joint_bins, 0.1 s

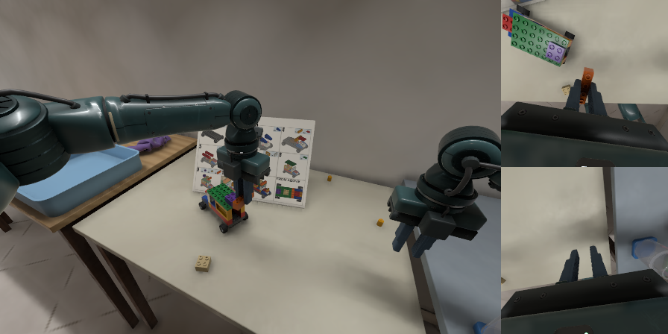R joints 96 81 -87 126 -84 96 75, 340 -333 152, 0 0 -100, -49 -87 0, 21. L joints 105 7 -100 75 107 -86 24, 489 -23 176, 1 -1 -100, -67 -75 0, 14. Torso joints 292. Base. Camera 116 -9 492, 85 -7 -53, -8 -100 0

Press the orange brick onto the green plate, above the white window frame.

128 129 128 129 128 128 128 50 128 128 128 129 128 128 129 1 128 144 137 128
